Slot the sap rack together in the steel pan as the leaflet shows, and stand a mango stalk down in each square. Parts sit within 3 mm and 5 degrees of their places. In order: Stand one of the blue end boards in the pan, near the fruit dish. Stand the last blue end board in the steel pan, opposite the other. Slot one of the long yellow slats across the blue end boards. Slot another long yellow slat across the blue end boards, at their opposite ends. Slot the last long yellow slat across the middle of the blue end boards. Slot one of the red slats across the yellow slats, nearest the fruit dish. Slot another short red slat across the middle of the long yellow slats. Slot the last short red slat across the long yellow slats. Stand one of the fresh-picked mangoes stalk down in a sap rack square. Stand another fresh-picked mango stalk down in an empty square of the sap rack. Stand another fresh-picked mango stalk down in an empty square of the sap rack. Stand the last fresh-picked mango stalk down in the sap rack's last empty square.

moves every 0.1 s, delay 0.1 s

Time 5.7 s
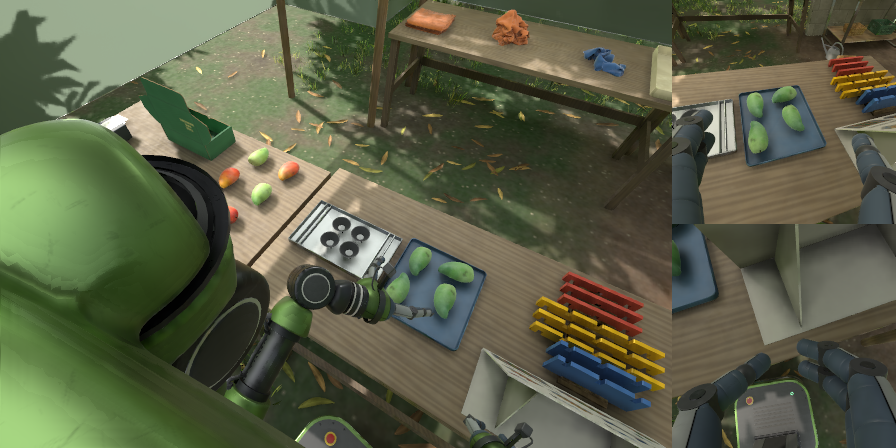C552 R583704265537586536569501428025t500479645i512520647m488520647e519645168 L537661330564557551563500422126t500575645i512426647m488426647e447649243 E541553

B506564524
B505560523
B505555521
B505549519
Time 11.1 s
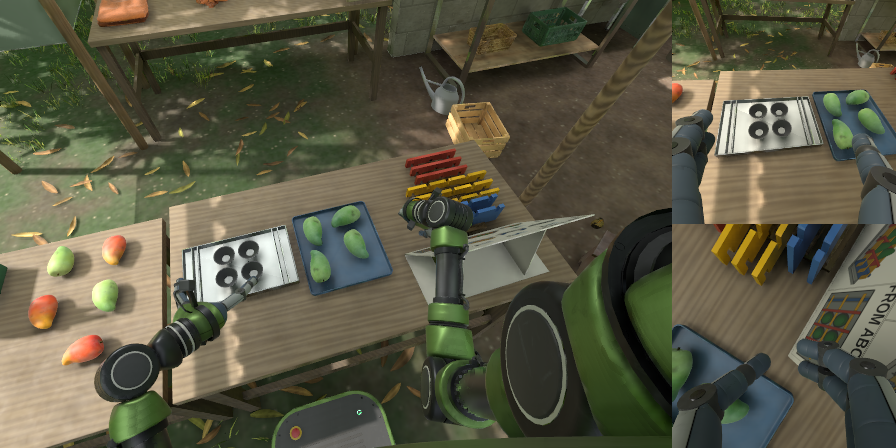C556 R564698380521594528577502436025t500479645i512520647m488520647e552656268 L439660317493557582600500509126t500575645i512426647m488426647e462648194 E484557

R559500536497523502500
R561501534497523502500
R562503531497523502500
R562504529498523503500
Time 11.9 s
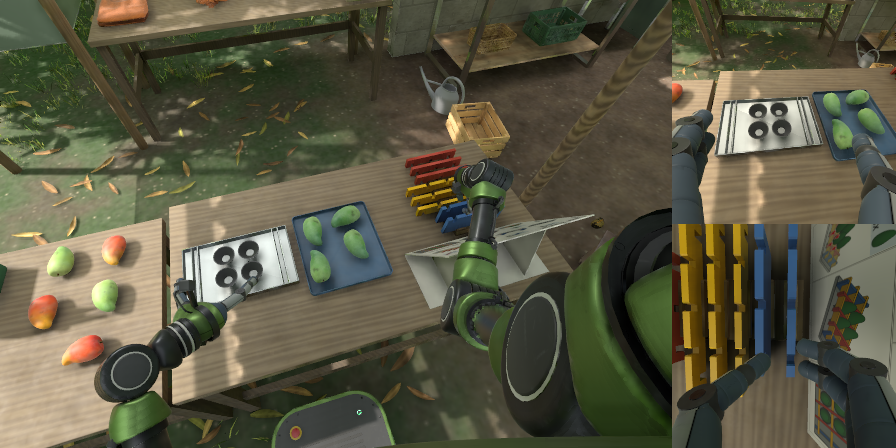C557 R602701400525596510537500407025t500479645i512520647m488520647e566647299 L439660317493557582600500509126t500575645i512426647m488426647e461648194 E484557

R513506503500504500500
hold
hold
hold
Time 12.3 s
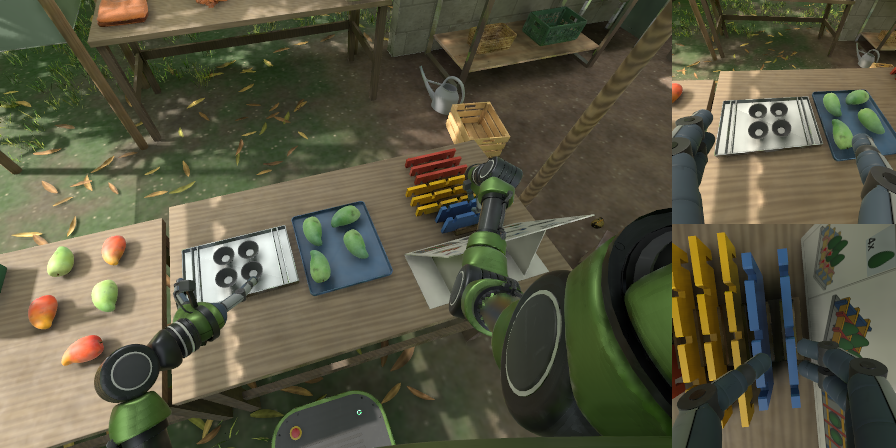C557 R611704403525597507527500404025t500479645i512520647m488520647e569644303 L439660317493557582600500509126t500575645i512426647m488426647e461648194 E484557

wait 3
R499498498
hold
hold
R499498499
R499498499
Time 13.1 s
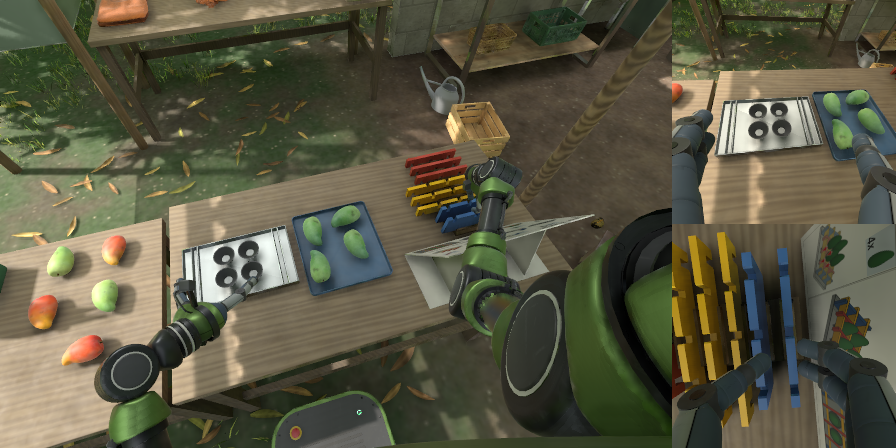C557 R611704403525597507527500404025t500479645i512520647m488520647e569644303 L439660317493557582600500509126t500575645i512426647m488426647e461648194 E484557

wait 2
R499504497
R500509496
R500517494
R500522493
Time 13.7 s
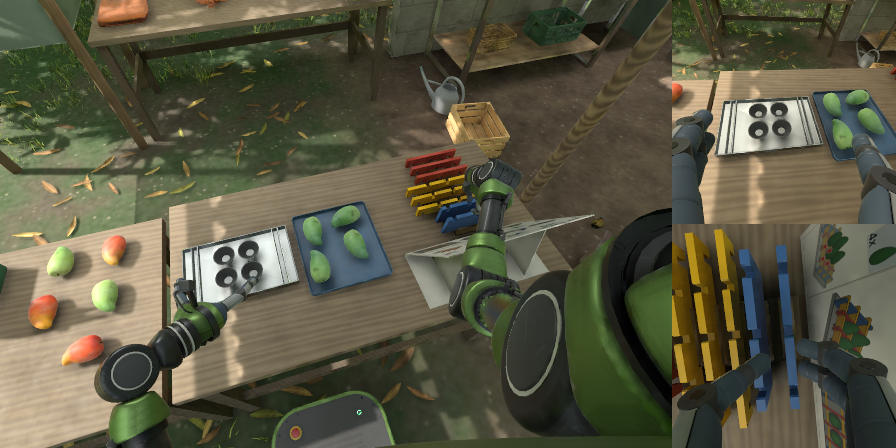C557 R611705403525597507527500404025t500479645i512520647m488520647e569644302 L439660317493557582600500509126t500575645i512426647m488426647e461648194 E484557

R500525494
R500525495
R500520497
R500516498
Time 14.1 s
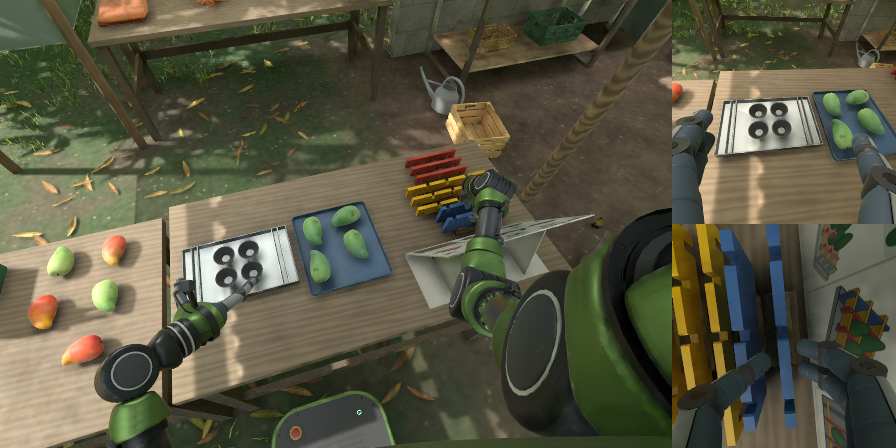C557 R611713401525597507527500404025t500479645i512520647m488520647e569644302 L439660317493557582600500509126t500575645i512426647m488426647e461648194 E484557

R499509499
hold
hold
hold
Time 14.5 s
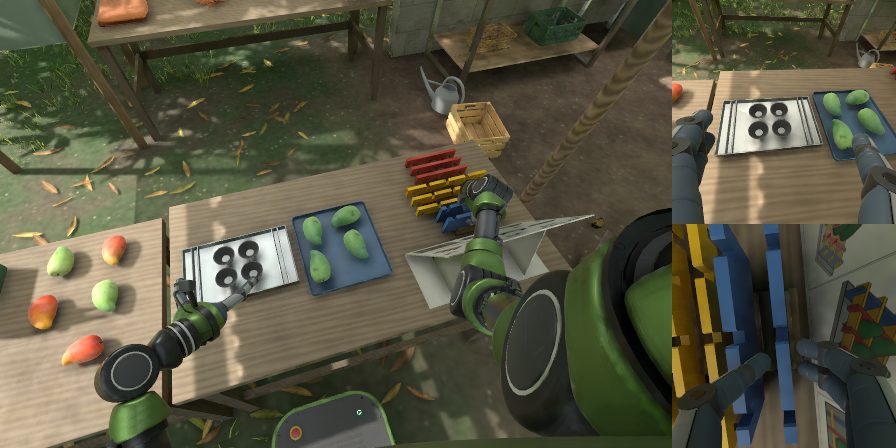C557 R611718401525597507527500404025t500479645i512520647m488520647e569644303 L439660317493557582600500509126t500575645i512426647m488426647e461648194 E484557

R499500499t500504500i500496500m500496500
Ri500495500m500495500
R500501499t500505500i500495500m500495500
Rt500505500i500495500m500495500
R500500499t500504500i500495500m500495500
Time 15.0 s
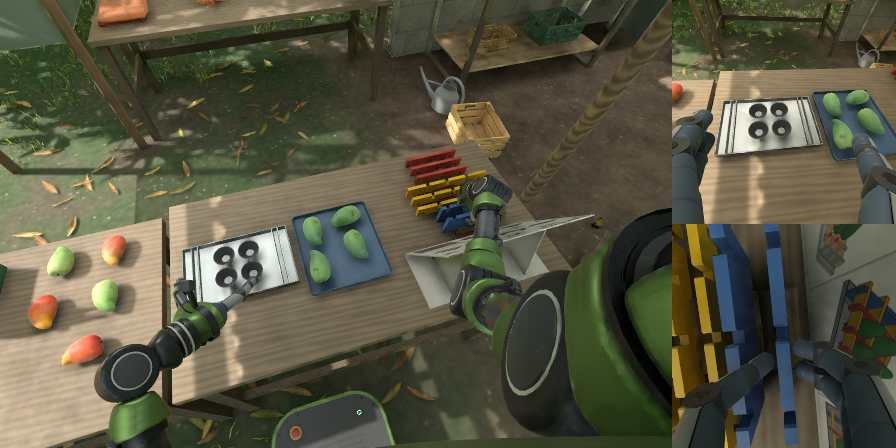C557 R611718401525597507527500404015t500483645i512516647m488516647e569644303 L439660317493557582600500509126t500575645i512426647m488426647e461648194 E484557

R499500499t500505500i500495500m500495500
Rt500505500i500495500m500495500
Rt500504499i500497499m500496499
Rt500513493i500489495m500489495
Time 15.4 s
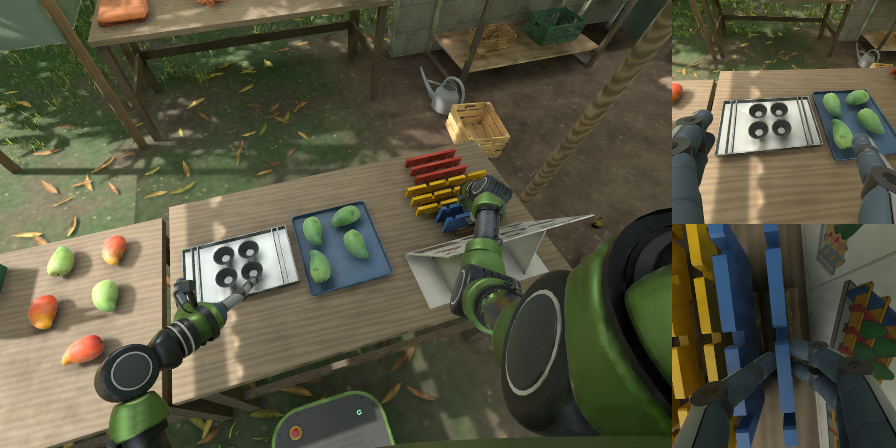C557 R611718401525597507527500404008t500487646i512512647m488512647e570643303 L439660317493557582600500509126t500575645i512426647m488426647e461648194 E484557

Rt500522487i500482491m500482491
R500498499t500525485i500479489m500480489
R500496499i500480490m500480490
R500490499t500524487
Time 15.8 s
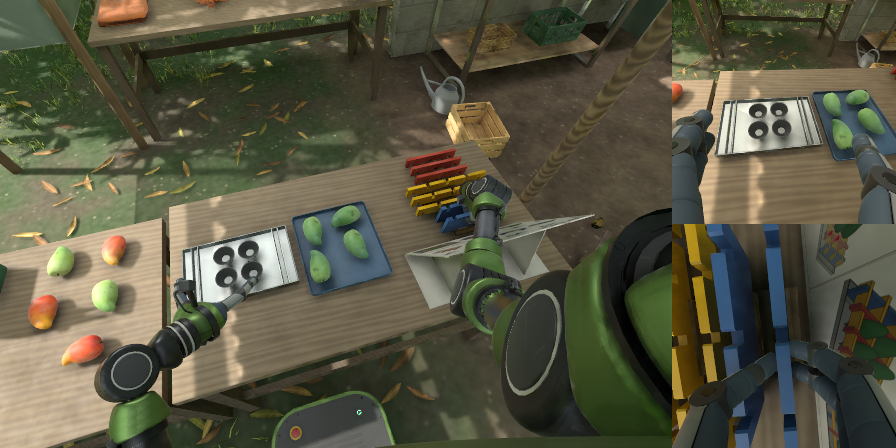C557 R611718401525597507527500404005t500488644i512511646m488511646e570643303 L439660317493557582600500509126t500575645i512426647m488426647e461648194 E484557

R498484498
R493477495
R486472491
R471469483499498499500
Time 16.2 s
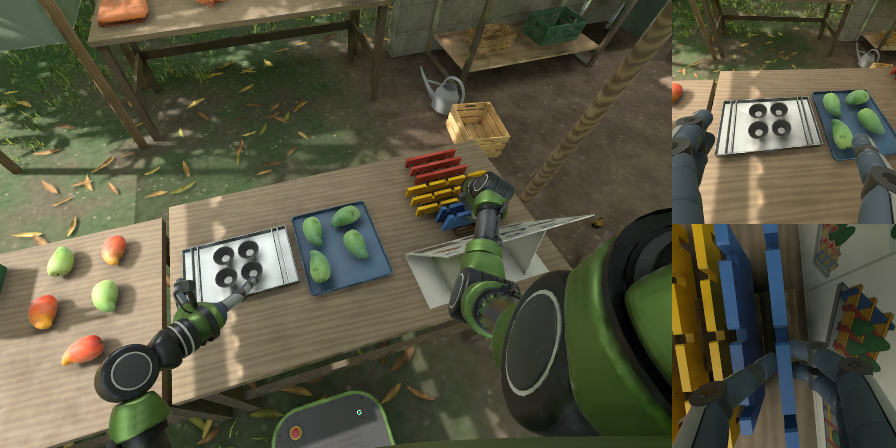C557 R610714401525597507527500404005t500489644i512511646m488511646e569644302 L439660317493557582600500509126t500575645i512426647m488426647e461648194 E484557

R458469476498495499500
R447471471497492499500
R441473469497490499500
R438476470498488499500
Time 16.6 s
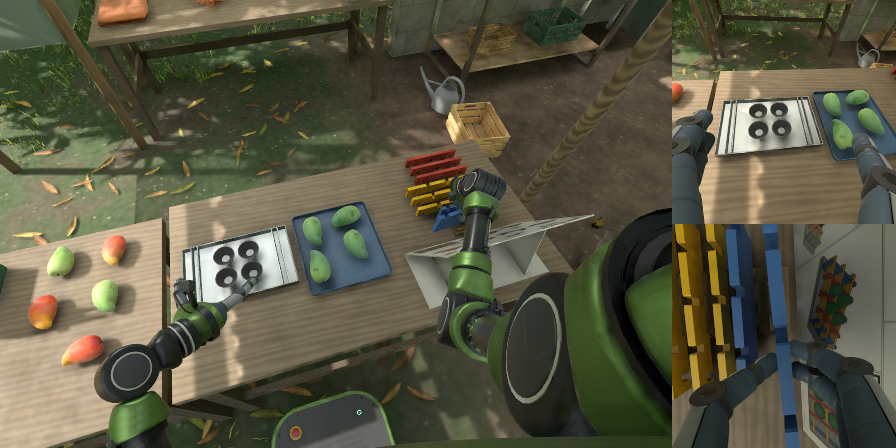C557 R597704394525597506533498406005t500489644i512511646m488511646e562650292 L439660317492557582600500509126t500575645i512426647m488426647e461648194 E484557

R437478471498487499500
R436480472498485499500
R435481473498484499500
R434483475498482499500
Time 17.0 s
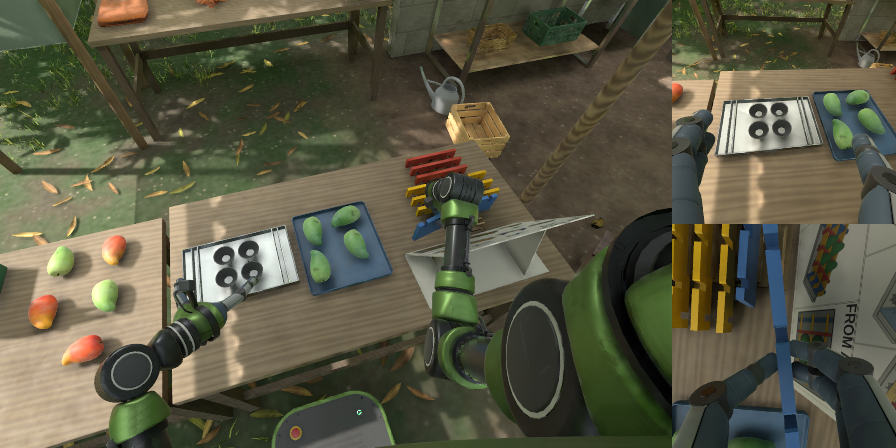C557 R576697385525596508547495412005t500489644i512511646m488511646e556654281 L439660317492557582600500509126t500575645i512426647m488426647e461648194 E484557

R434484476498481499500
R433485477498480499500
R433486479499479499500
R432488480499478499500
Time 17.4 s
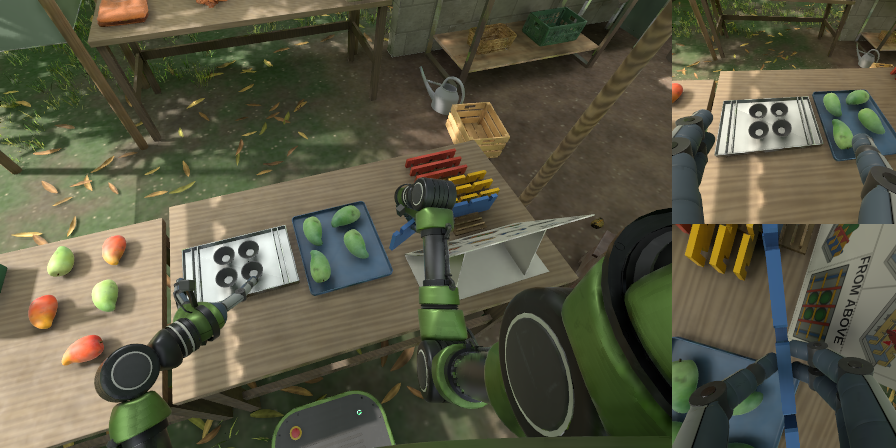C556 R554692377525596512564493424005t500489644i512511646m488511646e551656274 L439660317493557582600500509126t500575645i512426647m488426647e462648194 E484557

R431489482499477499500
R430491483499476500500
R430492484500476500500
R431493486500475500500
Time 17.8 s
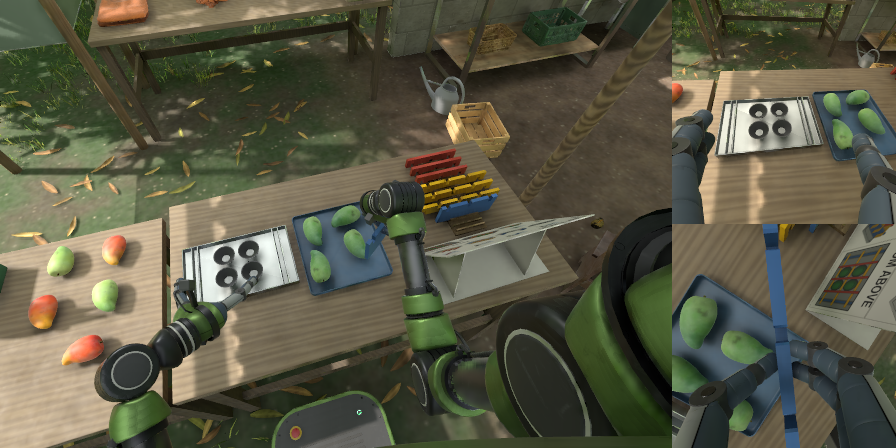C556 R531689372522596517582491443005t500489644i512511646m488511646e549656270 L439660317493557582600500509126t500575645i512426647m488426647e462648194 E484557

R431494487500475500500
R430496489500475500500
R430498491500475500500
R430499494500475501500
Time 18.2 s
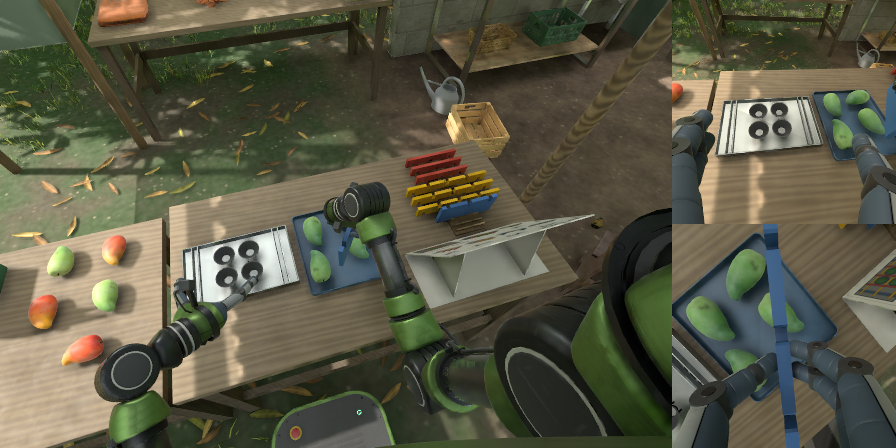C556 R508687368518596523595490469005t500489644i512511646m488511646e546656272 L439660317493557582600500509126t500575645i512426647m488426647e462648194 E484557

R430502495500475501500
R431505497500476502500
R431508499501477502500
R432513502501478502500
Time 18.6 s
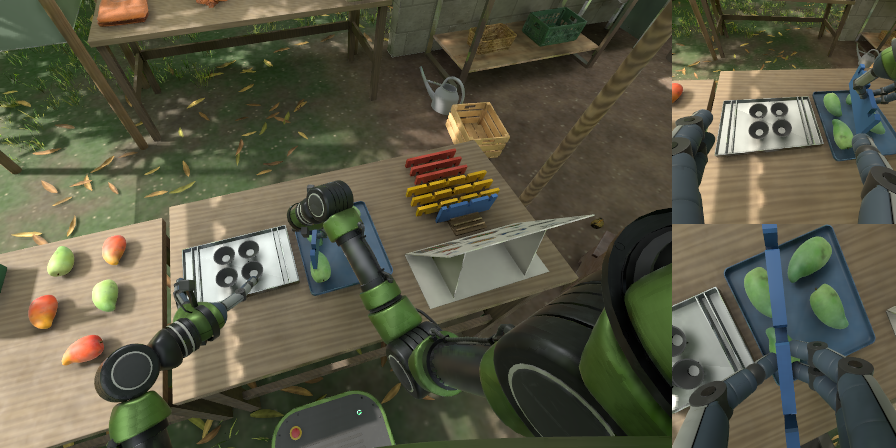C556 R488688367511596526599490493005t500489644i512511646m488511646e540654278 L439660317493557582600500509126t500575645i512426647m488426647e462648194 E484557

R434518504501480503500
R442526506500483503500t500523488i500479490m500479490
R452531507500487503500
R469530505500491502500
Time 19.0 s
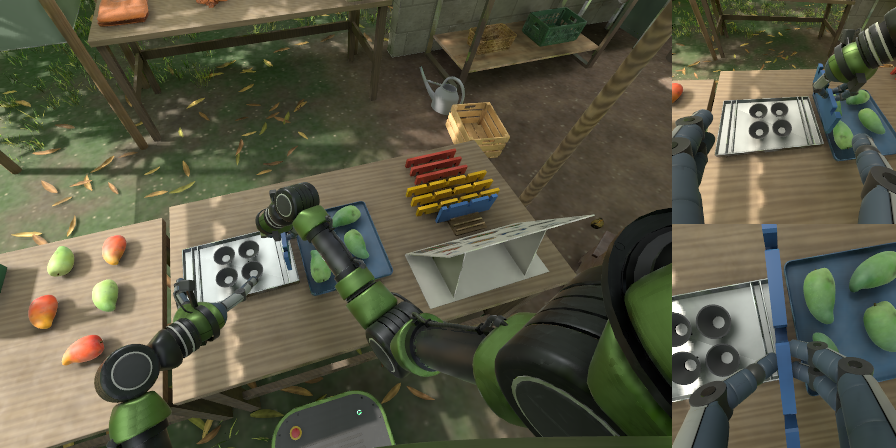C556 R463695369502596528598493519005t500488644i512511646m488511646e531650286 L439660317493557582600500509126t500575645i512426647m488426647e462648194 E484557

R484524503
R495514501
R500506500
hold
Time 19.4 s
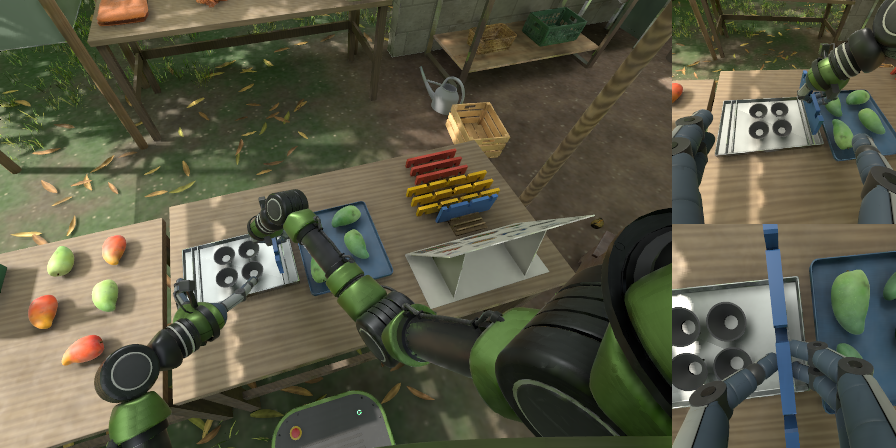C557 R457703370499596528597494525005t500488644i512511646m488511646e527648290 L439660317493557582600500509126t500575645i512426647m488426647e462648194 E484557

hold
hold
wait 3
R502498499
hold
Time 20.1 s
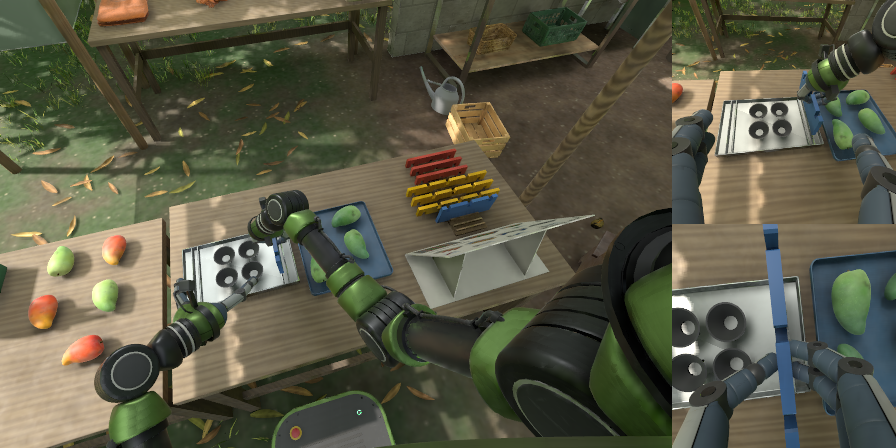C557 R457704371499596528597494525005t500488644i512511646m488511646e527648290 L439660317493557582600500509126t500575645i512426647m488426647e462648194 E484557

R502499499
hold
hold
R502503497
R504509495501499501500
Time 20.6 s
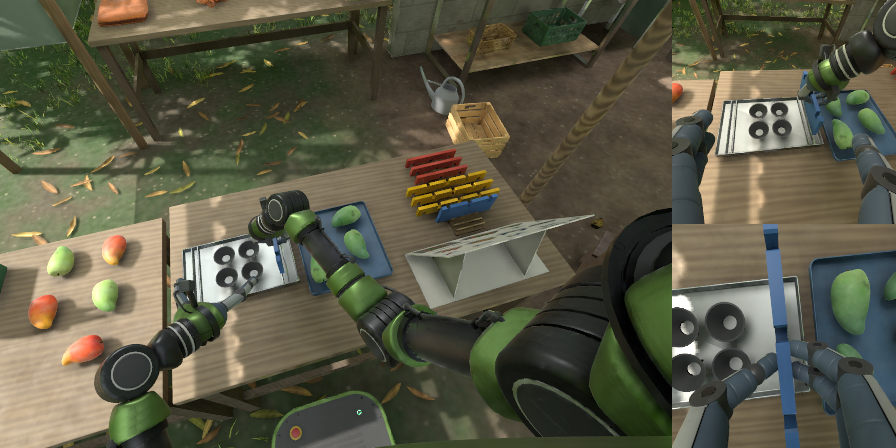C557 R457704371499596528597494525005t500488644i512511646m488511646e527648290 L439660317493557582600500509126t500575645i512426647m488426647e462648194 E484557

R506516492
R506520491502499501500
R505521493501499501500
R503520495
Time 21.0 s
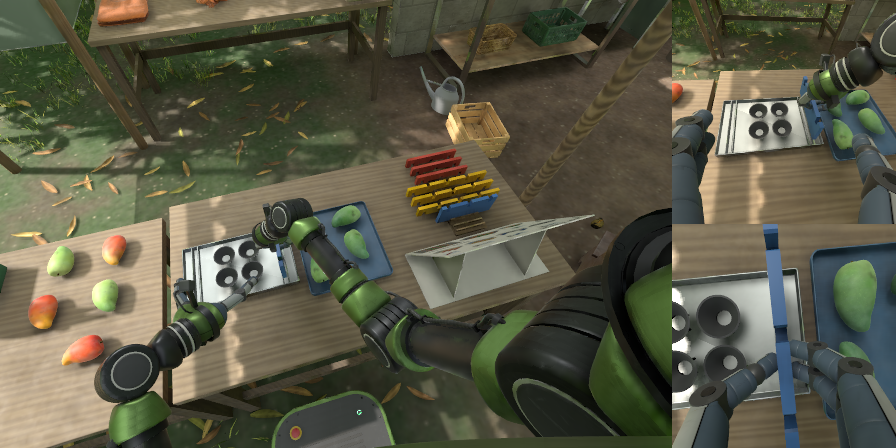C557 R459709368498596529597494525005t500488644i512511646m488511646e529649288 L439660317493557582600500509126t500575645i512426647m488426647e462648194 E484557

R501518498t500522488i500478489
R501517499
R500515499
R500512499
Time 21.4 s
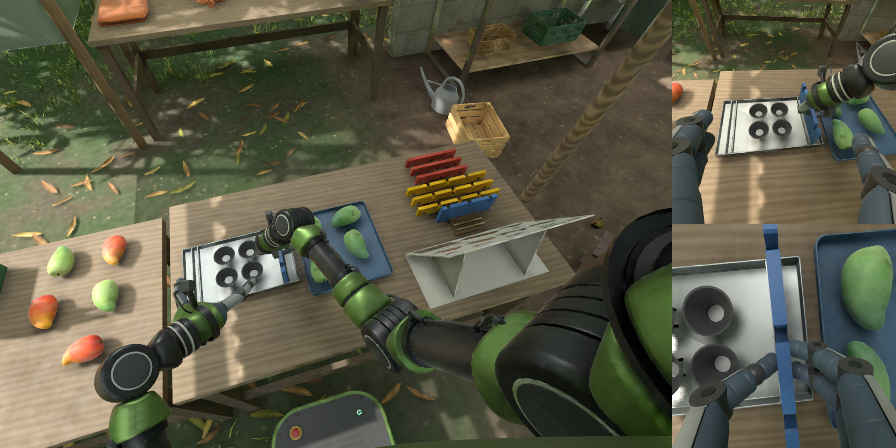C557 R459716368497596529596495526005t500488644i512511646m488511646e529649288 L439660317493557582600500509126t500575645i512426647m488426647e462648194 E484557

R501510499
R501508499
R501505499
hold
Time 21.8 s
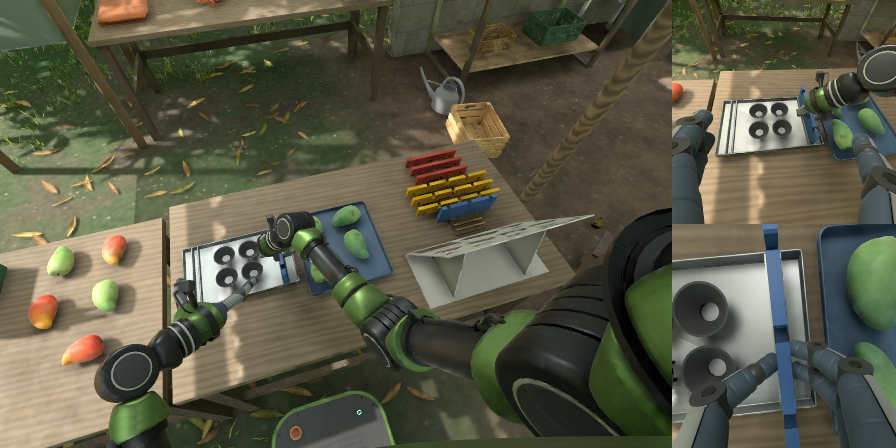C557 R459719368497596529596495526005t500488644i512511646m488511646e529649288 L439660317493557582600500509126t500575645i512426647m488426647e462648194 E484557

hold
Rt500517492i500483492m500484493
Rt500506498i500494498m500494498
R501499499t500499500i500501500m500501500
R501498499t500498500i500502500m500502500
R501493499t500497500i500503500m500503500
R501487500t500497500i500504500m500504500
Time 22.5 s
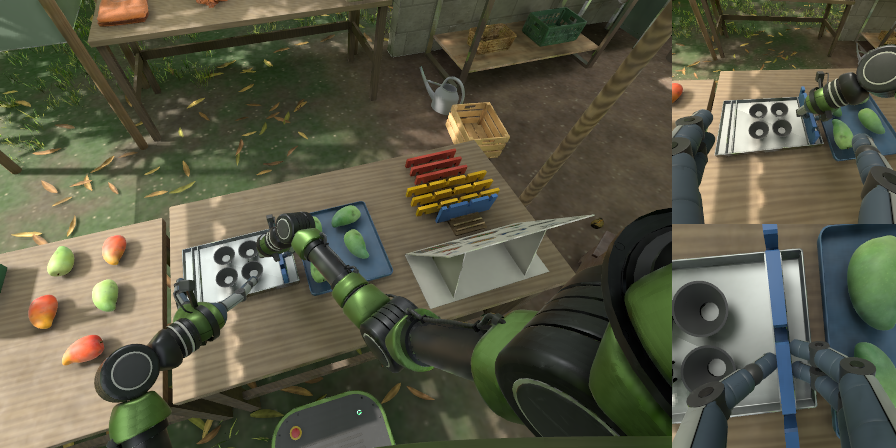C556 R459720368497596529596495526010t500486645i512513647m488513646e529649288 L439660317493557582600500509126t500575645i512426647m488426647e462648194 E484557

R504480501500501500500t500493500i500507500m500507500
R510477503500503499500t500495501
R526479508500507498500t500496501
R542483514499511497500
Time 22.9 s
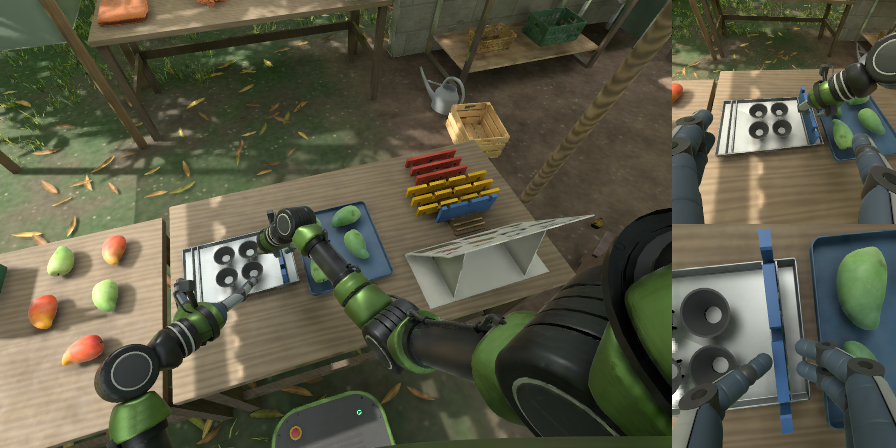C556 R461713369498596529597495524022t500480645i512520647m488519646e530650288 L439660317493557582600500509126t500575645i512426647m488426647e462648194 E484557

R557489519499515497500
R564491521499517497500
R567494522499518497500
R568495522500519496500
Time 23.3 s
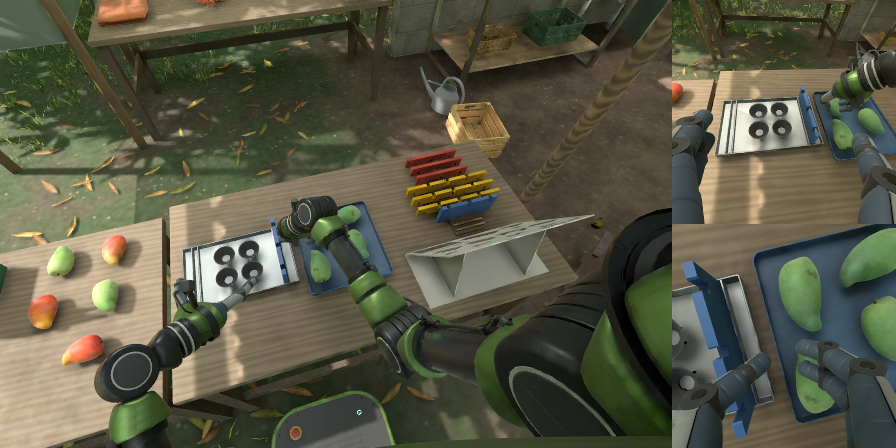C556 R476710374505596528599492511024t500479646i512521647m488520646e535651286 L439660317493557582600500509126t500575645i512426647m488426647e462648194 E484557

R568495522500519497500
R568496521500520497500
R568495521500520498500
R567496521500520498500
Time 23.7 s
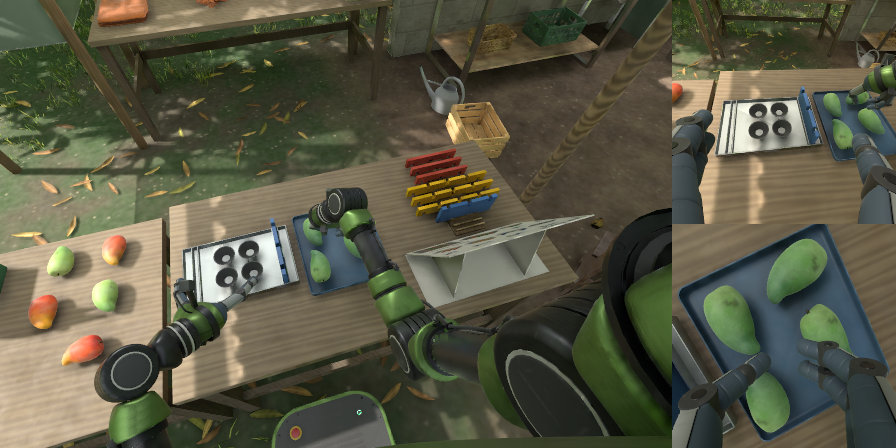C556 R499708381513596525599489489024t500479646i512521647m488521646e541652285 L439660317493557582600500509126t500575645i512426647m488426647e462648194 E484557

R568496521501520498500
R568497521501520498500
R568496521502521499500
R568496520502521499500
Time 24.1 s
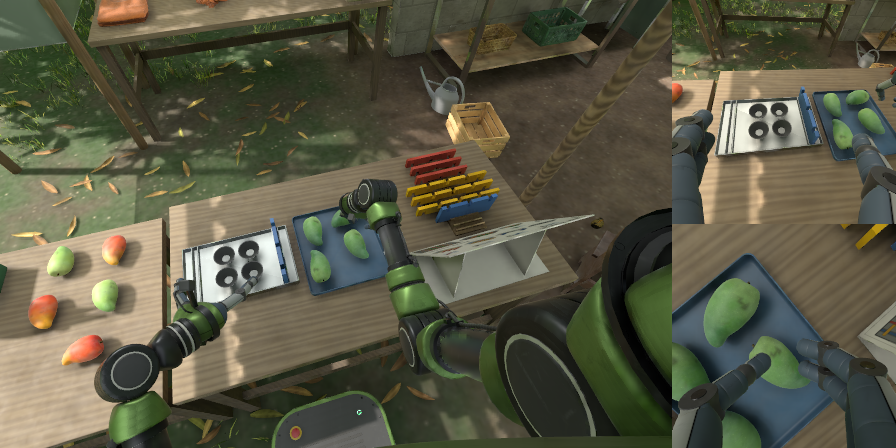C556 R521707388520595522593487467024t500479646i512521647m488521646e545653286 L439660317493557582600500509126t500575645i512426647m488426647e462648194 E484557

R568496520502521499500
R568496520503521499500
R568497520503521499500
R568497519504521499500
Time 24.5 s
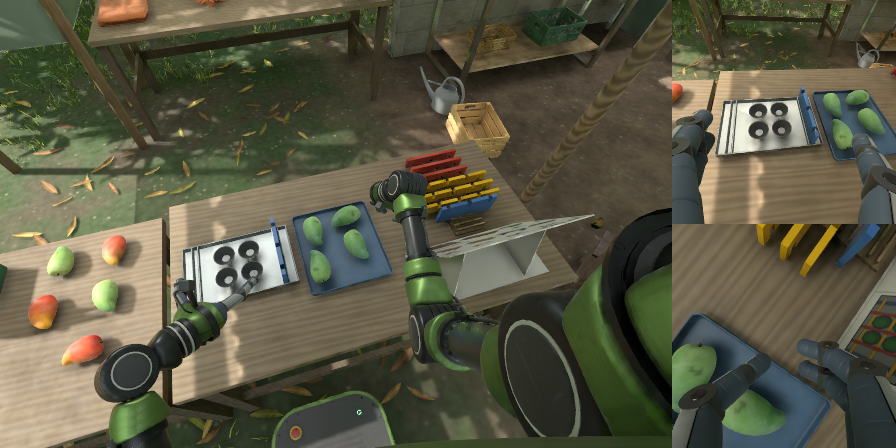C557 R547706396526595517581488442024t500479646i512521647m488521646e549652289 L439660317493557582600500509126t500575645i512426647m488426647e462648194 E484557

R568496519504521499500
R568497518504521499500
R568497518505522499500
R569497518506522498500
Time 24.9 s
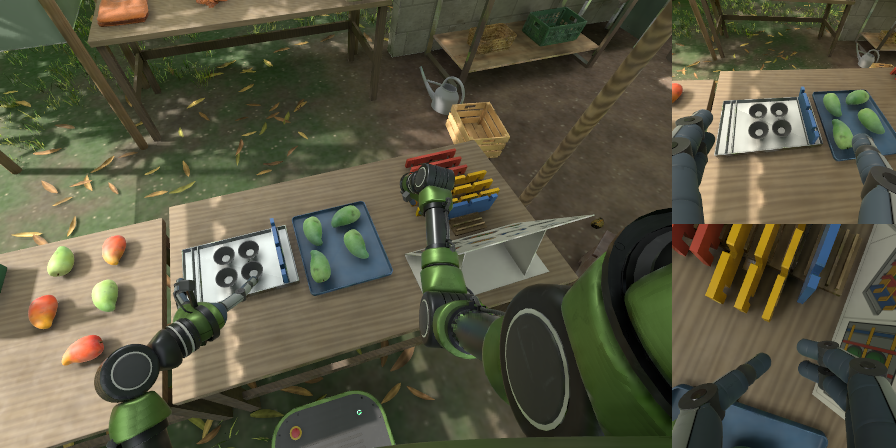C557 R570706402531594514564490424024t500479646i512521647m488521646e554650294 L439660317493557582600500509126t500575645i512426647m488426647e462648194 E484557

R568497518506522498500
R568498517506521497500
R564500516507520497500
R559502514507518497500
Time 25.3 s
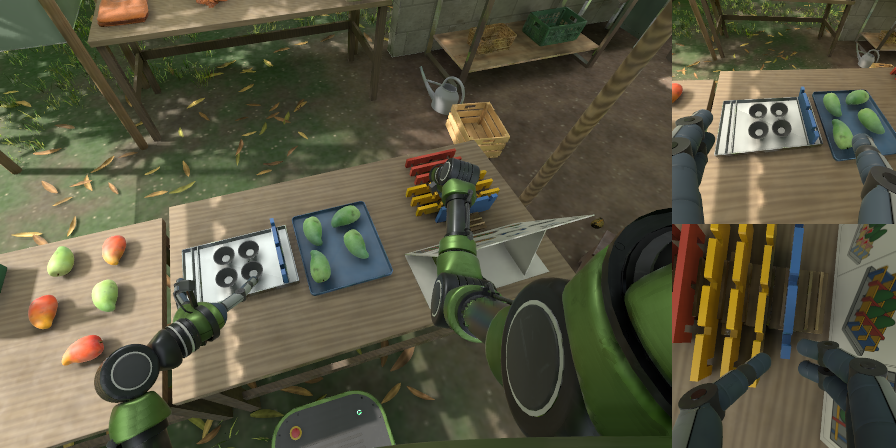C557 R590705408535593512546494411024t500479646i512521647m488521646e560646301 L439660317493557582600500509126t500575645i512426647m488426647e462648194 E484557

R544505510506514497500
R530506506504510498500
R514505502
hold
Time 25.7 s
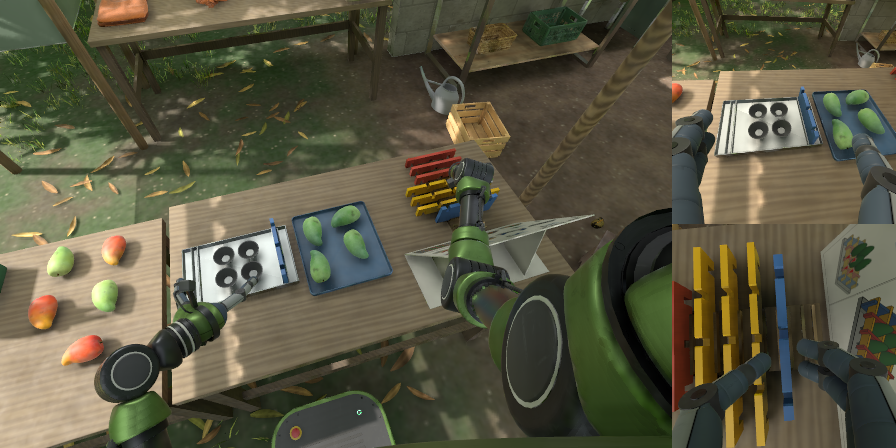C557 R608707412540591511528499404024t500479646i512521647m488521646e565642306 L439660317493557582600500509126t500575645i512426647m488426647e461648194 E484557

hold
hold
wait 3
R498498499
hold
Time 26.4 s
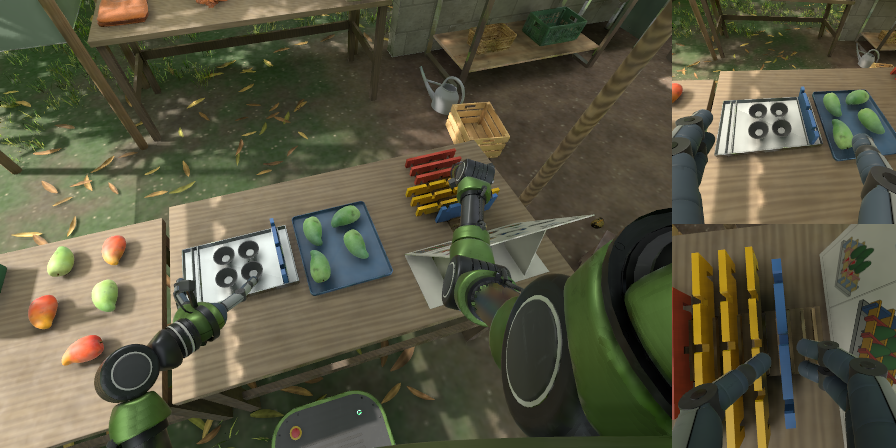C557 R609708412540591511527500404024t500479646i512521647m488521646e566642307 L439660317493557582600500509126t500575645i512426647m488426647e461648194 E484557

hold
hold
hold
R499504498
R499509498
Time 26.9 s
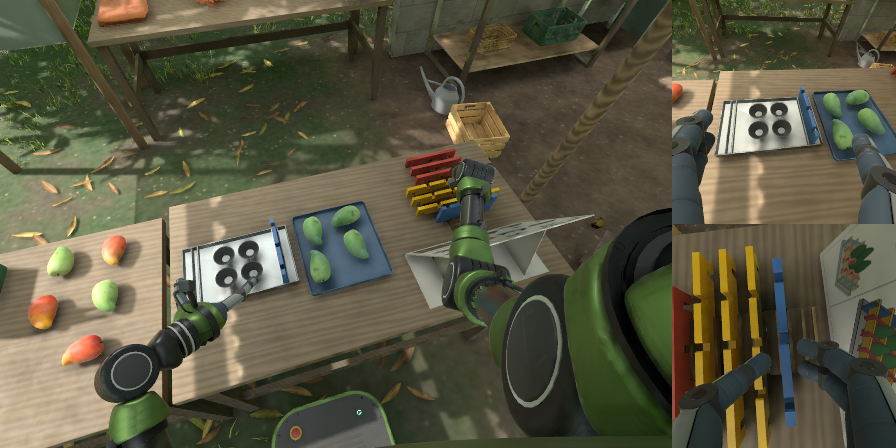C557 R608707412540591511527500404024t500479646i512521647m488521646e566642307 L439660317493557582600500509126t500575645i512426647m488426647e461648194 E484557

R499516498501500499500
R499520499
R499523499
R500523499500500500500
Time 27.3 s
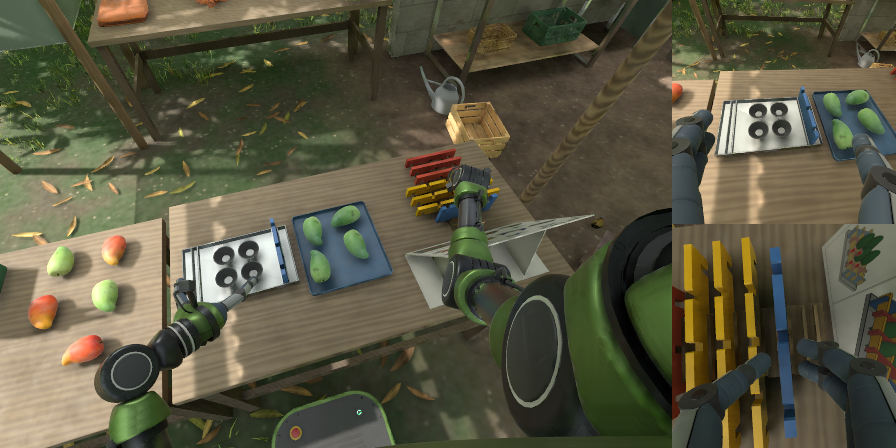C557 R608713412541590512527500404024t500479646i512521647m488521646e566642308 L439660317493557582600500509126t500575645i512426647m488426647e461648194 E484557

R500520499
R500516499
hold
hold
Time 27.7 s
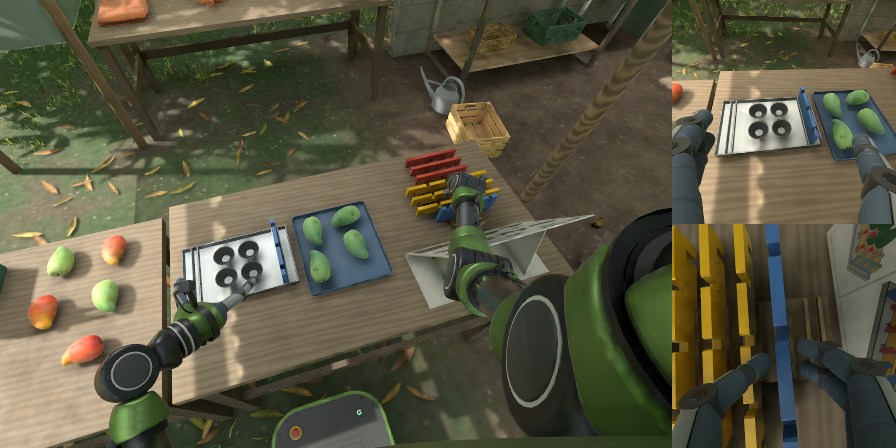C557 R608720412541591511527500404024t500479646i512521647m488521646e567640311 L439660317493557582600500509126t500575645i512426647m488426647e461648194 E484557

R499500499
hold
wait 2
R500499499t500505500i500495500m500495500
R500500499
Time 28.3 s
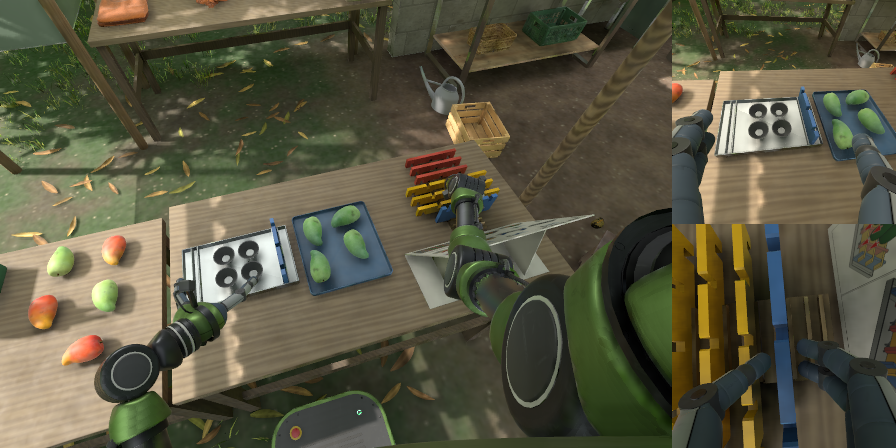C557 R608721412541591512527500404024t500479646i512520647m488520646e567639311 L439660317493557582600500509126t500575645i512426647m488426647e461648194 E484557

Rt500505500i500495500
R499500499t500505500i500495500m500495500
R499500498t500505500i500495500m500495500
Rt500505500i500495500m500495500
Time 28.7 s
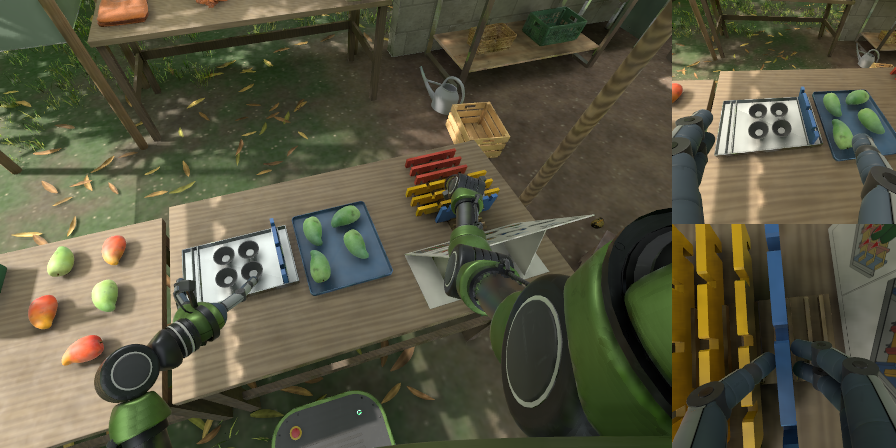C557 R608721412541591512527500404013t500485646i512515647m488515646e567639311 L439660317493557582600500509126t500575645i512426647m488426647e461648194 E484557

R499500498t500501500i500499500m500498500
Rt500510495i500492497m500493497
R500500499t500520489i500485493m500486493
Rt500526485i500479490m500480490
R500498499i500479490
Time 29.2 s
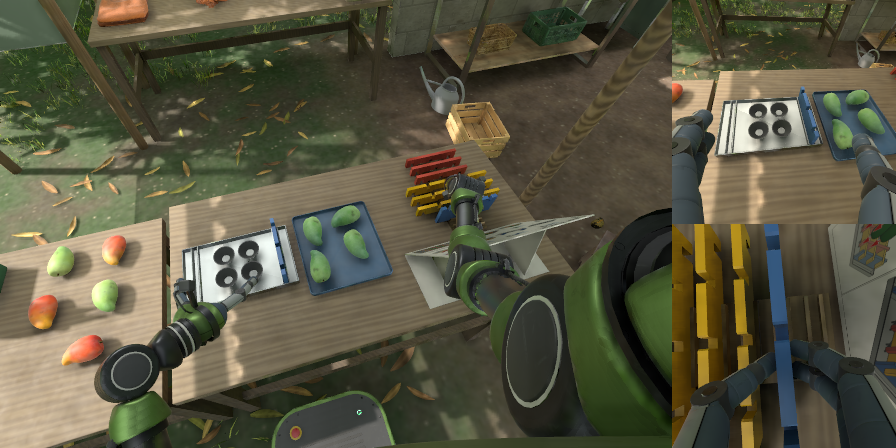C557 R608722412541591512527500404006t500489645i512512647m488512646e567639312 L439660317493557582600500509126t500575645i512426647m488426647e461648194 E484557

R500496499m500480491
R499490499
R499483499
R495474498500500499500
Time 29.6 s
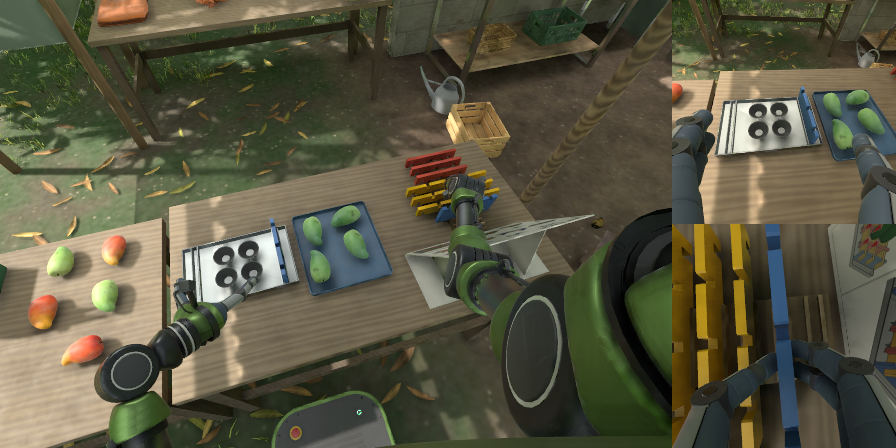C557 R608721412541591511527500404005t500489644i512512646m488512646e567639311 L439660317493557582600500509126t500575645i512426647m488426647e461648194 E484557

R489466496499501498500
R475458497498501497500
R462454500497500497500
R449456508497497497500
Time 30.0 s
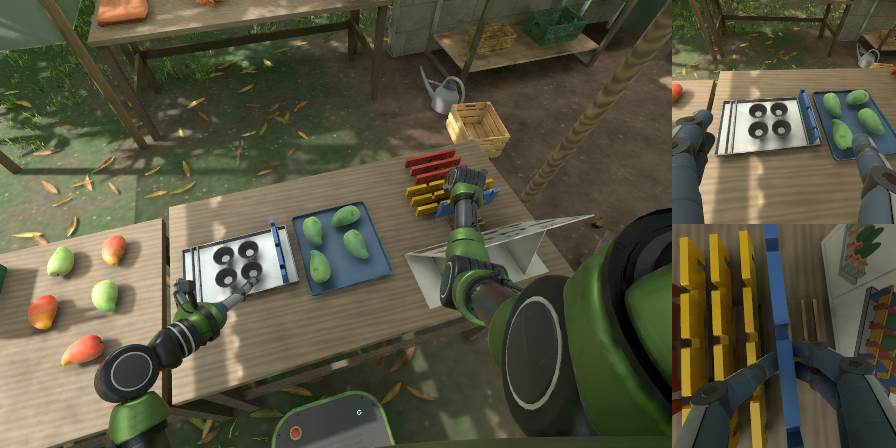C557 R605712411542590510526499404005t500489644i512512647m488512646e564642307 L439660317492557582600500509126t500575645i512426647m488426647e461648194 E484557

R443461517497494498500
R442469527498490498500
R443475535498487500500
R448482539499484501500
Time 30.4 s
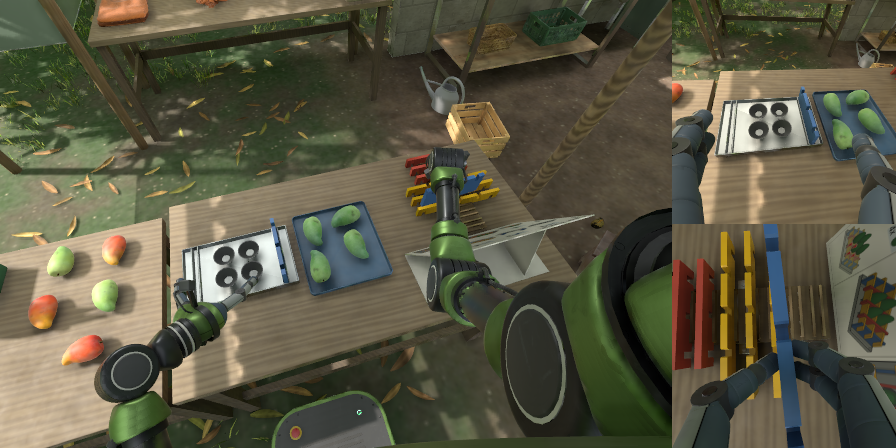C557 R590700415544589509530495405005t500489644i512512647m488512646e558642309 L439660317492557582600500509126t500575645i512426647m488426647e462648194 E484557

R454487540499484502500t500523487i500478489m500480490
R465491533500486502500
R476494524500490502500
R487496512
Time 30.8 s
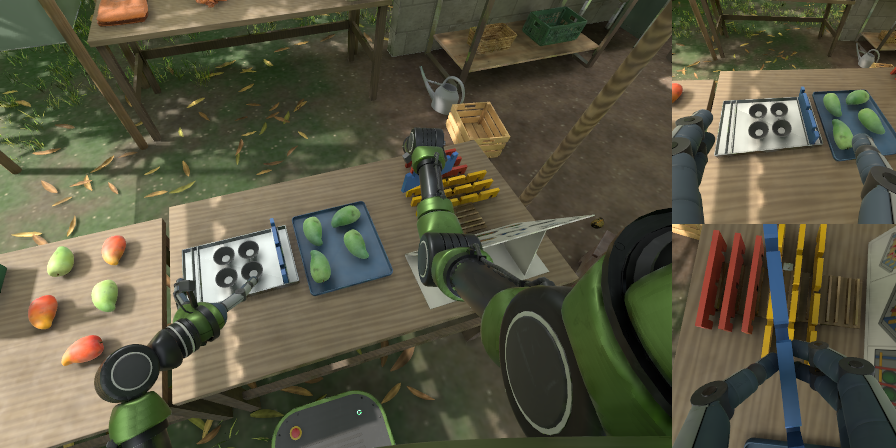C557 R572694430541590516548494412005t500489644i512512647m488512646e554635319 L439660317493557582600500509126t500575645i512426647m488426647e462648193 E484557

R495497505501497501500
R499498500
hold
hold
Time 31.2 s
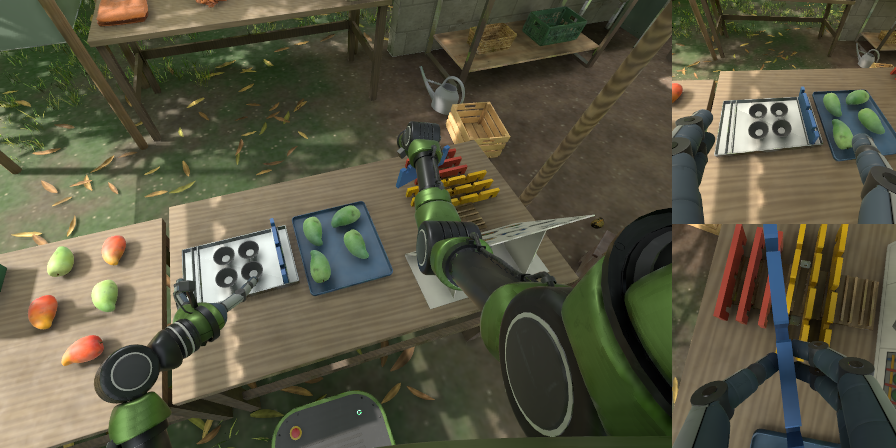C557 R569693433539590518552494415005t500489644i512512647m488512646e554632322 L439660317493557582600500509126t500575645i512426647m488426647e462648193 E484557

hold
B500500502
B498498508
B496496518
B493493529
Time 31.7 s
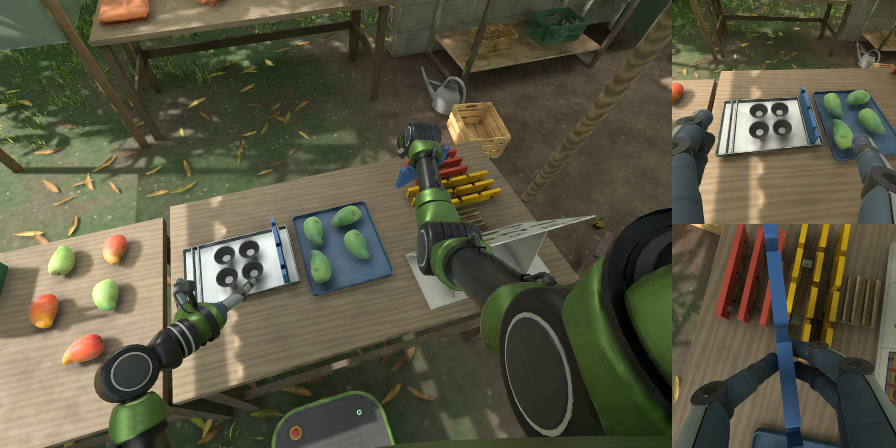C557 R569694433539590518553495415005t500489644i512512647m488512646e554632322 L439660317493557582600500509126t500575645i512426647m488426647e462648193 E484557

B491491539
Rt500522488 B488488547
B487486555
B485484563
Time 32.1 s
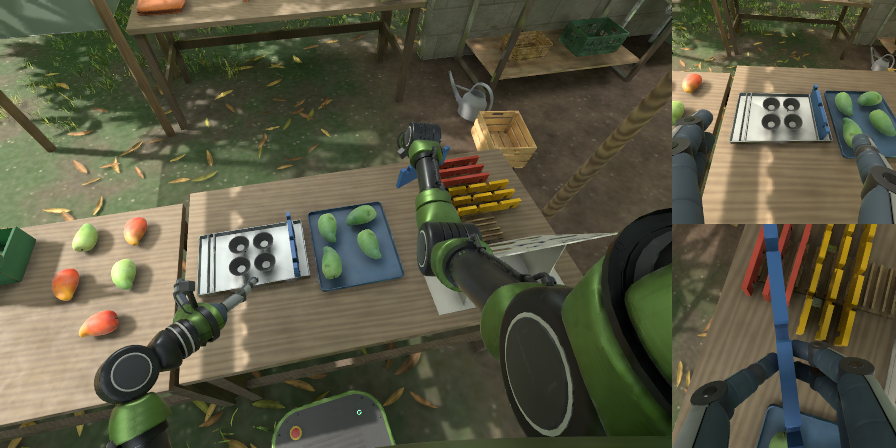C557 R569694433539590518553495415005t500489644i512512647m488512646e553632322 L439660316493557582600500509126t500575645i512426647m488426647e463648192 E484557

B484483570
B483481575
B483480580
B482479583
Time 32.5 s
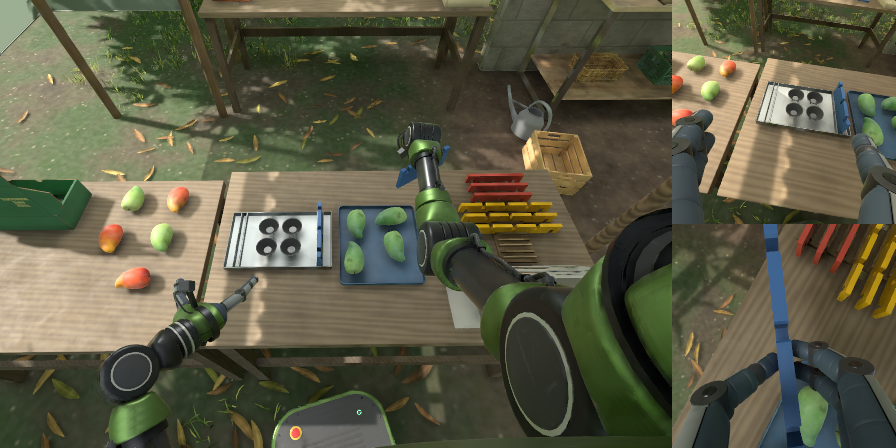C557 R569694433539590518553495415005t500489644i512512646m488512646e552632322 L439660317493557582600500509126t500575645i512426647m488426647e464648192 E484557

B481479586
B480478587
B480478587
B481479585
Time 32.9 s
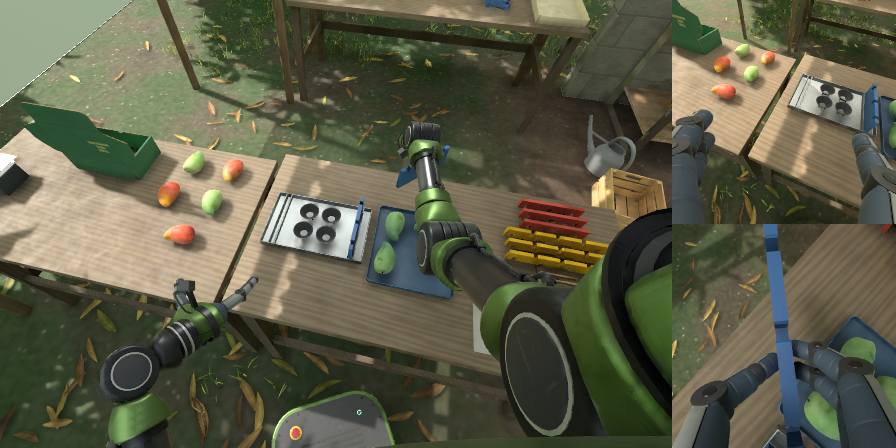C557 R569694433539590518552495415005t500489644i512512646m488512646e552632322 L439660317493557582600500509126t500575645i512426647m488426647e464648191 E484557

B482480582
B482480579
B483481574
B484483568
